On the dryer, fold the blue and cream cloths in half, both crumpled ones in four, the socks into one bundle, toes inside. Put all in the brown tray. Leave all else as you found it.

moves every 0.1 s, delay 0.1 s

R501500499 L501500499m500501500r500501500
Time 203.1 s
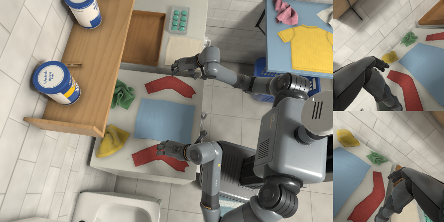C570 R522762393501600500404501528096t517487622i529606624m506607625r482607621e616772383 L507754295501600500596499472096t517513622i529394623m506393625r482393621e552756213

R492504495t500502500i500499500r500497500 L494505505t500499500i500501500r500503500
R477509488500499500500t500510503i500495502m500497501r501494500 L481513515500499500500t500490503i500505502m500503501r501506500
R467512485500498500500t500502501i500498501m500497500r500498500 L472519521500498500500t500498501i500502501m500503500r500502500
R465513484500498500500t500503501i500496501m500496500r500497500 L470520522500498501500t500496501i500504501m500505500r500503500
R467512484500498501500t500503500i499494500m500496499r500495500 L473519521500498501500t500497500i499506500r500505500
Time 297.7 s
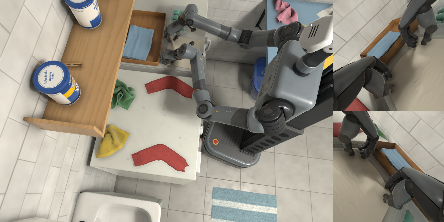C570 R509805480500600500402500479008t518539620i525562622m506565623r486565621e613770455 L505804442500600500590500456013t517465622i525435624m506435624r486436621e549757342

R500501500i499490497m500495499r500497500 Lt502484493i499511496m500507498r500502500
Rt502513494i499488497m500495499r500496500 Lr500503500
Rt502514494i499487496m500495499 Lt502486494i499511497m500505499
Rt502515494m500494499r500497500 Lt502484493i499513496m500505499r500503500
R500502500t502516493i499486496r500497500 Lm500506498
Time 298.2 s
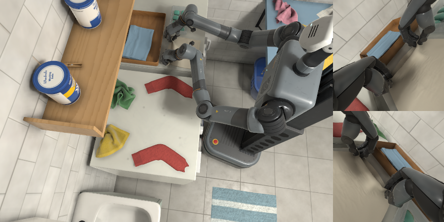C570 R509805480500600500402500479000t518545619i525561623m506560623r486560621e613770455 L505804442500600500590500456000t518456619i525439623m506441623r486440621e549757342

Ri499485495m500494498 Lt502482492i499514495m500507498r500502500
Rt502517492m500493498r500498500 Li499515495r500502500
Rt502518491i499484494r500498500 Lr500502500
Lt502481491i499516494m500507497r500502500
Rm500493497 Lm500508497
Rt502519491r500499500 Lr500501500
Li499516494r500501500
Lt502480490
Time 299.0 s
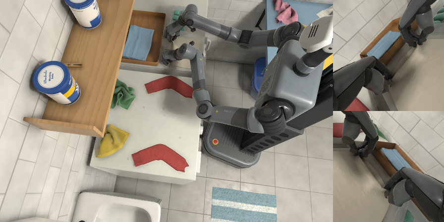C570 R509805480500600500402500479000t518545620i525560624m506558624r487555621e613770455 L505804442500600500590500456000t518456620i525440624m506442624r487445621e549757342

Ri499483494m500493497r500499500
Li499517494m500508497
hold
Rt502520490m500492497 Lr500501500
Rr500499500 L500502499t503479490m500509496
R501498501 L500498500i499517493
R503493501i499483493 L500494500r500501500
R504489500 L501490500
R504487499 L502487500
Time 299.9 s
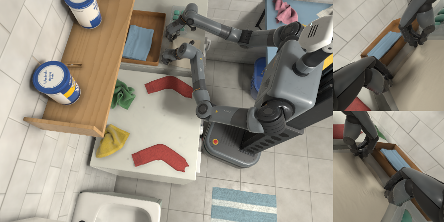C570 R510803480500600500402500479000t518544620i525560624m506558624r487554621e613770455 L505802442500600500590500456000t518456621i525440625m506442624r487447621e548757342

R504485499 L502486499
R504483499 L502485499
R505481499500500501500 L503482499500500501500e494494497
R507478498499500502500 L505479499501499502500e494494496
R509475497499500502500 L508475498501499502500
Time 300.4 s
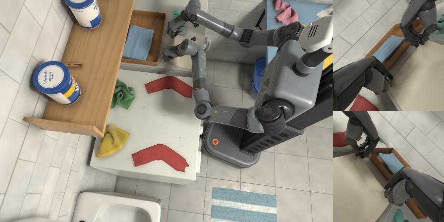C570 R512793480499600500402499479000t518544620i525560624m506558624r487554621e615770456 L507793442499600500590501456000t518456621i525440625m506442624r487447621e547755341

R510471496499500503500 L509471496501499502500
R511469495 L510469496501499502500
R511467495500499502500 L511467496501499503500t503479489
R511466495500499503500 L512466495501499503500
R511466494499500503500e498499501 L512466494501499502500
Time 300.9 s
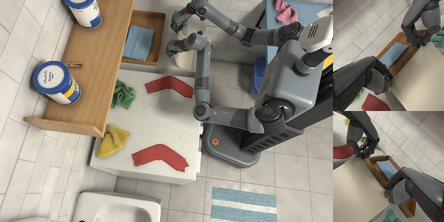C570 R518776478494600499402494479000t518544620i525560624m506558624r487554621e617770458 L512776440494600503591506458000t518456621i525440625m506442624r487447621e544753339

R511467494499500502500e496498500 L512467494501499502500m500509496e494490500
R510469494499500502500 L511469495500499502500
R508472495499500502500 L509472495500499502500
R507475495499500502500 L508475495501499502500
R505480495499500502500 L506480495501499502500
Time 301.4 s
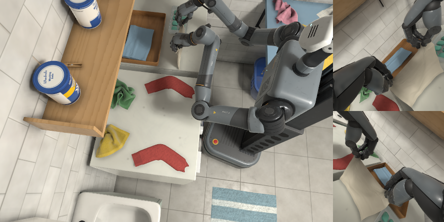C570 R523759475489599498403489479000t518545620i525560624m506558624r487554621e617769459 L517759436490599504591511460000t518456621i525440625m506442624r487447621e542749339

R502484495499500502500 L503484495501499502500
R499489492 L499488492
R496492488 L496492488
R492494481 L493494481
R490494474 L490494475
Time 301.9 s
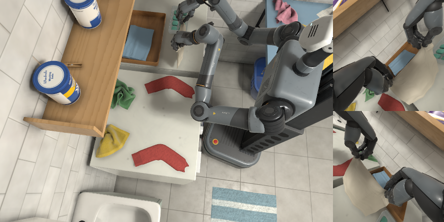C570 R523752470487599497403487480000t518545620i525560624m506558624r487554621e614767459 L517752432488599505591513461000t518456621i525440625m506442624r487447621e541748338

R487494468 L487494468
R485494463 L486494463e495502468
R484495459 L484495459
R483496457500499501500 L483495456
R481497455 L482496455
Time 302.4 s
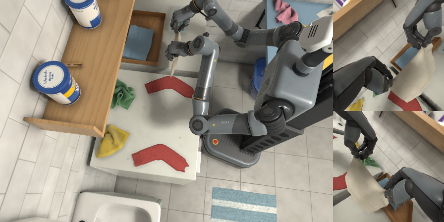C570 R515748451487599497403487479000t518545620i525560624m506558624r487554621e608766454 L510748413488599506591513461000t518456621i525440625m506442624r487447621e539749323

R481497454 L482497454499500501500
R481497455 L481498455
R482498457e483491488 L482498456
R482499459e486489495 L483499459
R484500462e487489496 L484500462
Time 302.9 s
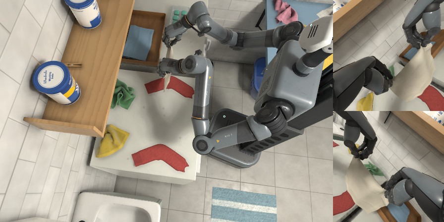C570 R504746427486599497403486479000t518545620i525560624m506558624r487554621e599764447 L499746389487599506591514461000t518456621i525440625m506442624r487447621e542752303

R485500466499500501500e489488499 L484500465500500501500
R485501467499500502500e490489498 L485501466500500502500
R485502468499500503500e490491496 L485501468501499502500
R485502469e489489498 L485501468501499502500
R484502469499500502500e489488496 L484502468500500502500
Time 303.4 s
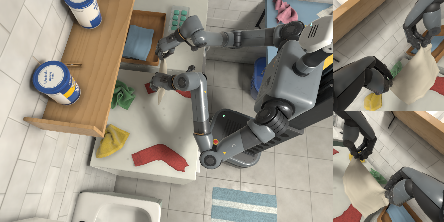C570 R496746408484599497404484479000t518545620i525560624m506558624r487554621e593758445 L491746370485599507591516462000t518455621i525440625m506442624r487447621e548752287

R484502469499500503500e489487495 L485502469500500503500
R484502469499500503500e489486496 L484503469501500503500
R485502471499500503500e488484497 L485503470501500502500
R484503471499500503500e488481499 L484503470500500502500
R484504471e487479497 L484504470500500502500
